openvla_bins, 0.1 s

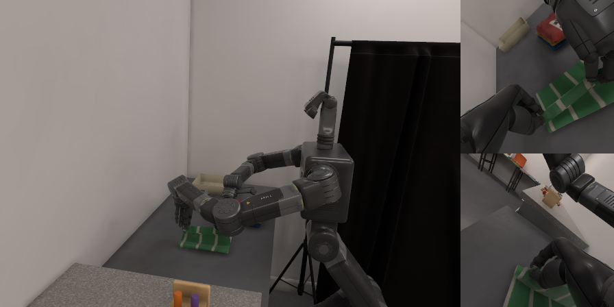R -18 329 1366, -10 99 7, -23 4 -97, 0, tips 17 37 124, 21 53 126, 8 51 127, -13 47 122, -28 49 109. L -190 311 1393, -8 99 11, -12 10 -99, 0, tips 15 -36 125, 21 -50 125, 2 -49 125, -12 -47 122, -28 -49 109. Base. Camera 760, 6 -96 -26

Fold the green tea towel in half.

127 128 120 129 129 130 0 128 128 128 128 128 128 128 128 128 128 128 128 128 128 128 127 127 121 129 128 128 0 128 128 128 128 128 128 128 128 128 128 128 128 128 128 128 128 128 128
